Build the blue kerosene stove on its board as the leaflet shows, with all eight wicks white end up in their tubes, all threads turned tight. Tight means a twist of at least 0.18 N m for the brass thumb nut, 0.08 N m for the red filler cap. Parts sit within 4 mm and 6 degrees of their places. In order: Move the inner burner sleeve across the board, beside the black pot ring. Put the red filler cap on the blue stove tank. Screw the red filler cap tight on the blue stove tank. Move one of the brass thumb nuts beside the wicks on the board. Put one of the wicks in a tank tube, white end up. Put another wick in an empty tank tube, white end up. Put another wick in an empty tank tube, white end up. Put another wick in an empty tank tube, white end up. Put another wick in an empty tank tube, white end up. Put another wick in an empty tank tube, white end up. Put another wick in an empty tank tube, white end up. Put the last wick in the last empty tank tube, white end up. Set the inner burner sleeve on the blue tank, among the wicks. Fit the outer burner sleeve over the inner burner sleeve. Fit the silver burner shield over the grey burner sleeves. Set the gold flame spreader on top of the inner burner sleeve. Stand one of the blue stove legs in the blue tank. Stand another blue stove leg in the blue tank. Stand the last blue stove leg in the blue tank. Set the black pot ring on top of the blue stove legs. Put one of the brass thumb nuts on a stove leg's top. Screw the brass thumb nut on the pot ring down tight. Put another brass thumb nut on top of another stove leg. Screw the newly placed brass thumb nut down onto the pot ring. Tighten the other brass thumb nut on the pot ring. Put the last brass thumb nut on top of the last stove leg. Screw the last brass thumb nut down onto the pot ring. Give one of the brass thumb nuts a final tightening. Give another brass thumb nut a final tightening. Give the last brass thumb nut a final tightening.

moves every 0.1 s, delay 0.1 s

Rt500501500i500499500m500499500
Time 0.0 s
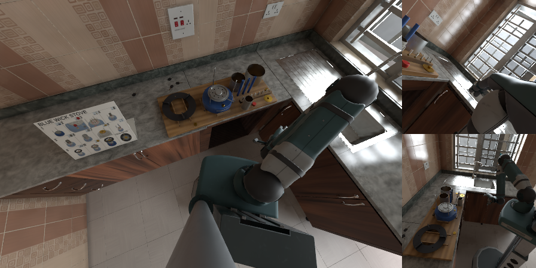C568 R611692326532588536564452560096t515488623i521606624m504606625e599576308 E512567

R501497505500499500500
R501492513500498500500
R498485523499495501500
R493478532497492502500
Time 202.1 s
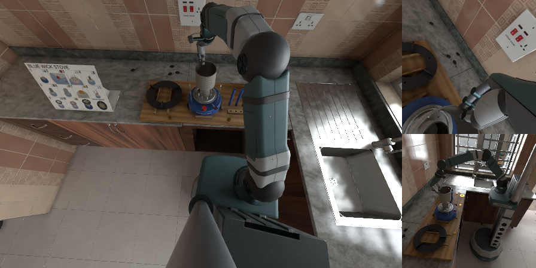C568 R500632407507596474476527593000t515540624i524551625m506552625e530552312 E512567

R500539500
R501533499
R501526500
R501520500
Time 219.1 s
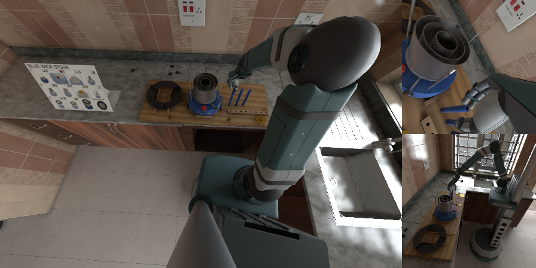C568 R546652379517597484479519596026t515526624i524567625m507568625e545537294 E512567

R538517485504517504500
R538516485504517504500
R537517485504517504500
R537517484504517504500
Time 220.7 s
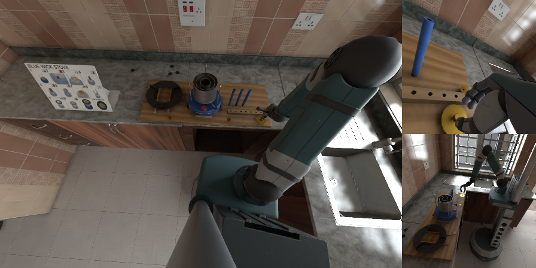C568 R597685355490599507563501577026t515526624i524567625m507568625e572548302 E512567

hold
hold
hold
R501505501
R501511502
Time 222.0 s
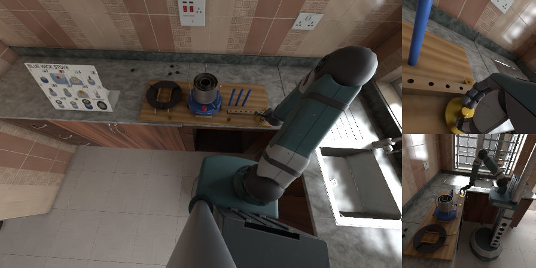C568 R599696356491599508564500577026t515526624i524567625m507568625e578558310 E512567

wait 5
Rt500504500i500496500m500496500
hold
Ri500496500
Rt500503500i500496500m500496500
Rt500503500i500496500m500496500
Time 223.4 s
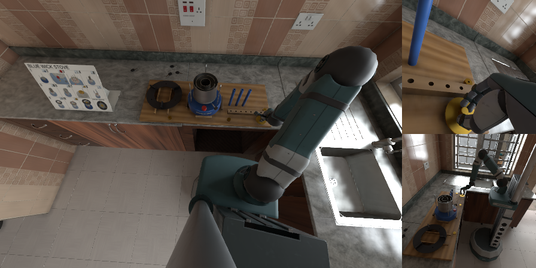C568 R599696356491599508564500577011t515532624i524559625m507559625e578558310 E512567

Ri500501500m500496500
Rt500504499i499498499m500500499
Rt501509498i499497499m500499499
Rt501508498m500500499
Rm499498499
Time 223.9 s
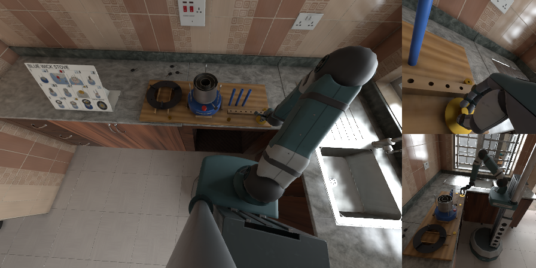C568 R599696356491599508564500577010t515533624i524557625m507558625e578558310 E512567

R499495500i499496499
R499486500t500506499m500497499
R492476503500498500500m500497499
R481468508500495500500t500507498i499495498
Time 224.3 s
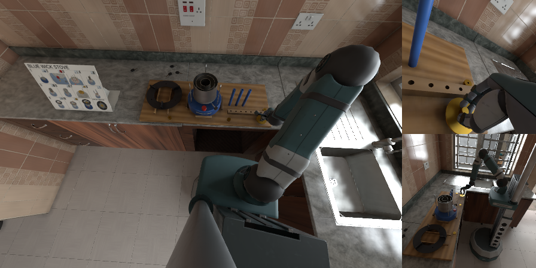C568 R599694356491599508564500577009t515534624i524557626m506558625e577556309 E512567

R471464513500492500500t501507498
R465462516500491500500t501508498m500497499
R462462516500490500500t501509497m500496498
R461461517500490500500i499495498
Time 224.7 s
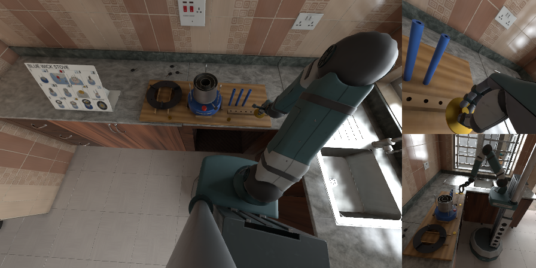C568 R587677362490599507554500584008t515534624i524557625m506558625e564543299 E512567

R460461518500490500500
R459461518500490501500
R459462518499490501500
R460462518500490500500
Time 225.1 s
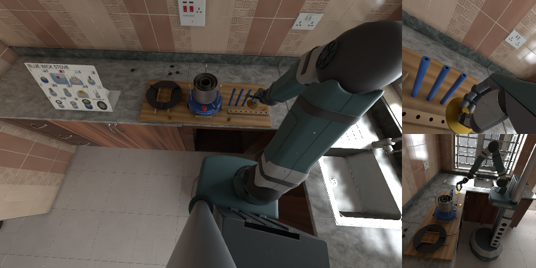C568 R573663368489599506543500590008t515534624i524557625m506557625e556537291 E512567

R460461518500490500500
R459461517500490500500
R459462517500491501500
R459462518500491501500
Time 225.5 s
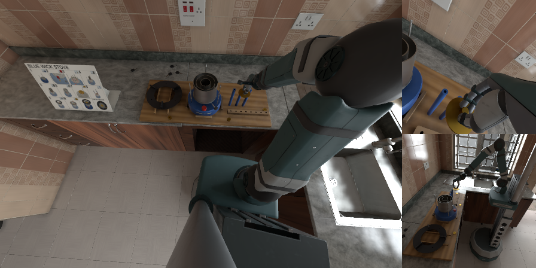C568 R557647375489599504529500596008t515534624i524557625m506557625e549533283 E512567

R458463518500491500500
R457466518500490500500
R453476518500490500500
R449491518500490501500
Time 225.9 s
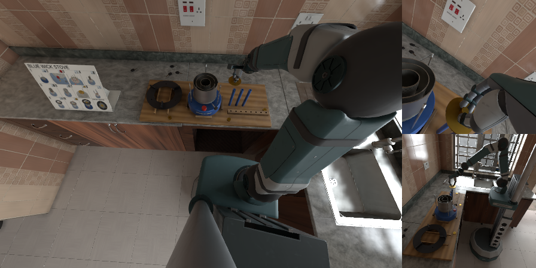C568 R538630383489599502514500599008t515534624i524557625m506557625e544531279 E512567

R448507517500490501500
R449520515500490501500
R451526513500491501500
R455526512501492501500
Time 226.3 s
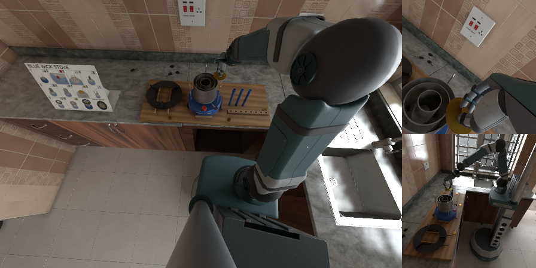C568 R520633389488599500501501600008t515534624i524557625m506557625e540534286 E512567

R464523510501494501500
R477520506501496500500
R489515502
R496507500
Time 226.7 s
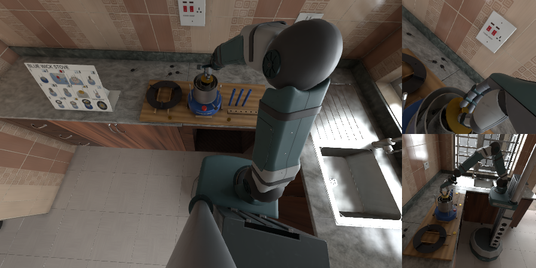C568 R506642394488599499492500600008t515534624i524557625m506557625e535539296 E512567

hold
R500500500500500500500
hold
R500500500
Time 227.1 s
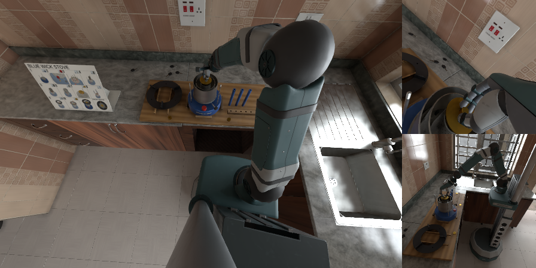C568 R505644394488599499492500600008t515534624i524557625m506557625e534540297 E512567

R500501500
R499505499
R499508500
R500509500
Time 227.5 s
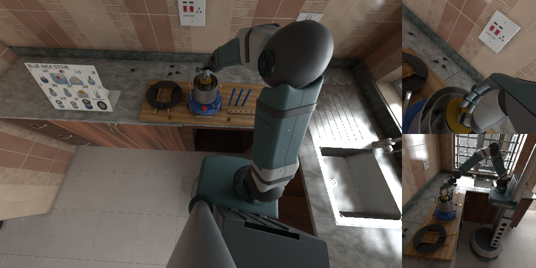C568 R505645394488599499491500600008t515534624i524557625m506557625e534540298 E512567

R500507500
hold
hold
Rt502507498i499496499m500497499
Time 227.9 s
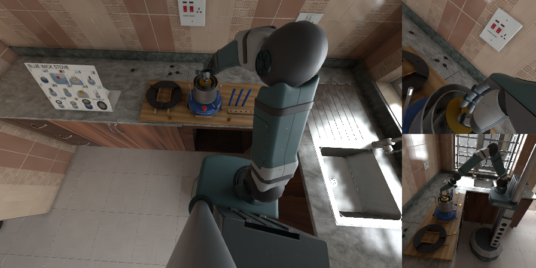C568 R505648394488599499491500600008t515534624i524557625m506557625e534541299 E512567

Rt501502500i500499500m500499500
Rt500499500i500501500m500501500
Rt500497500i500503500m500503500
Rt500495500i500505500m500506500
Rt500493500i500509500m500508500
Rt500496500i500507500
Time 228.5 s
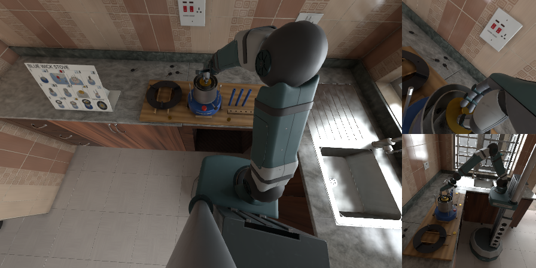C568 R505648394488599499491500600014t515531624i524559625m506560625e534541299 E512567

hold
R502499500
R508497502500502501500
R516496504500505501500
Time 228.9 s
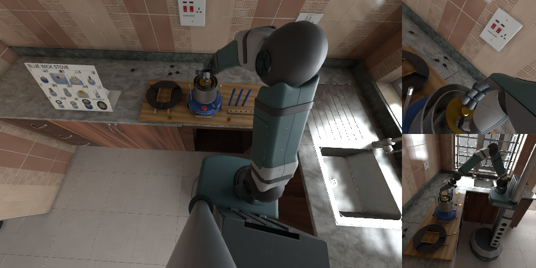C568 R505648394488599499492500600025t515527624i524566625m506566625e534541299 E512567

R527497504501509503500
R536500504502513505500
R540503504502515506500
R541504504502515506500
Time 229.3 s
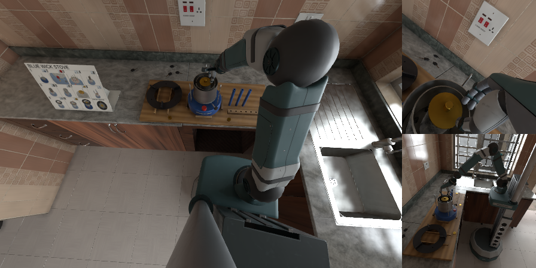C568 R515647395484599502504499600025t515527624i524566625m506566625e537540298 E512567

R540506503502515506500
R538506502502514506500
R531505501502512505500
R523503501502508503500
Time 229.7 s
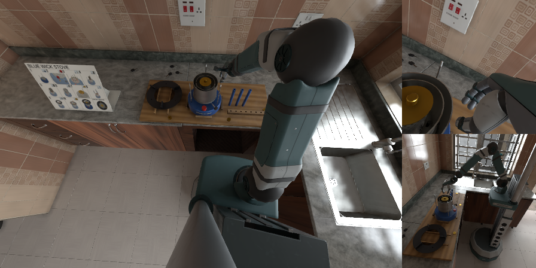C568 R530649397476597509526497597025t515527624i524566625m506566625e543540298 E512567

R514502501501504501500
hold
hold
hold
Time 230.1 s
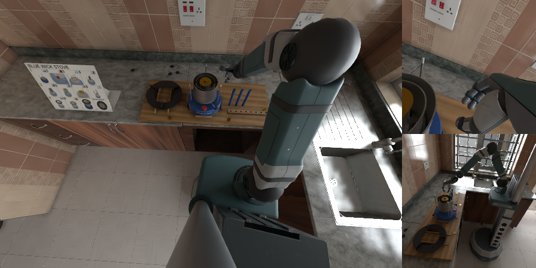C568 R536650397474596513533496594025t515527624i524566625m506566625e544540299 E512567

Rm500500501
Rt500496502i499506502m500496498
Rt500485503i497519503m499484486
Rt500471501i494530501m499479469
Rt500467498i495530498m499481460
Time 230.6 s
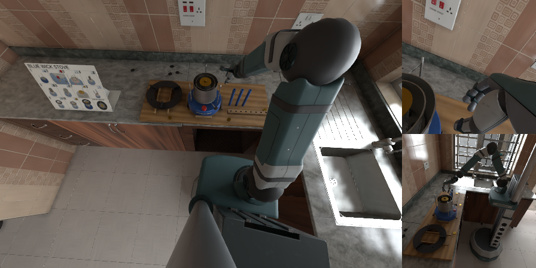C568 R536650397474596513533496594034t515518626i523578628m506556617e545540299 E512567

Rt500475496i494521495m501491468
Rm501500481
Rm501500491
Rm500500495
